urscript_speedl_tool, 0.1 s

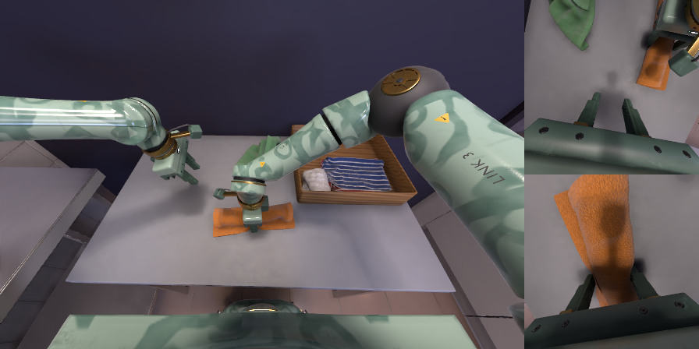R -27 523 230, 1 100 1, -8 -1 100, 60. L -198 399 315, 22 96 15, 8 14 -99, 40. Base. Head 0 52. Camera 1336, 0 79 62, 100 0 0

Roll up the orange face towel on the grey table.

speedl(in_tool([0.001, 0.002, -0.004, -0.04, -0.01, 0.00]), a=5) # right
rq_move(127) # right
speedl(in_tool([0.000, 0.000, 0.000, 0.00, 0.00, 0.00]), a=5) # left
rq_move(163) # left
set_base([0.000, 0.000, 0.00])
set_head([0.00, 0.00])
